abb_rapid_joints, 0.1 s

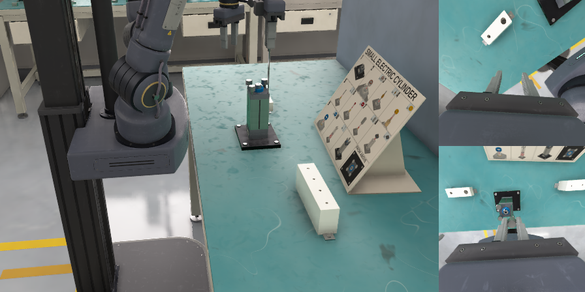R joints -35 27 1 88 -17 79 -140, 413 -21 306, -1 -1 -100, 3 -100 1, 18. L joints 20 1 19 119 -24 61 -35, 340 273 224, 0 0 -100, -71 -71 0, 43. Torso joints 529. Base. Camera 136 -1270 680, 9 87 -48, 99 -11 -1
T_ROB_R: MoveAbsJ [-35.3,26.7,0.9,87.7,-16.8,78.9,-140.2], vmax, fine, tool0;
T_ROB_R: g_MoveTo 17.8;
T_ROB_L: MoveAbsJ [20.2,1.5,18.7,118.6,-23.6,61.5,-34.8], vmax, fine, tool0;
T_ROB_L: g_MoveTo 43.1;
Set_torso [528.9];
Set_base [0.0,0.0,0.0];

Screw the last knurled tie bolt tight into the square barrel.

T_ROB_R: MoveAbsJ [-35.1,26.9,0.9,88.3,-16.9,78.0,-140.1], vmax, fine, tool0;
T_ROB_R: g_MoveTo 0.0;
Set_base [0.1,0.1,0.0];
